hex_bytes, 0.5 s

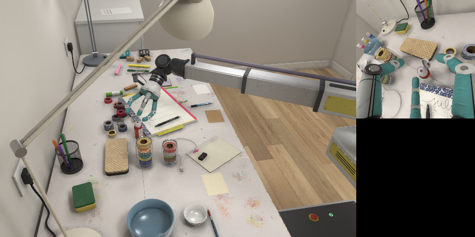R -156 687 997, -41 56 -72, -20 72 67, 66, tips 0 -36 146, 49 28 147, -26 15 147. Camera 802, 0 58 82, 100 0 0

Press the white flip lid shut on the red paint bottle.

7E980B8DB75A7A77F68A4800800800800800800800800800
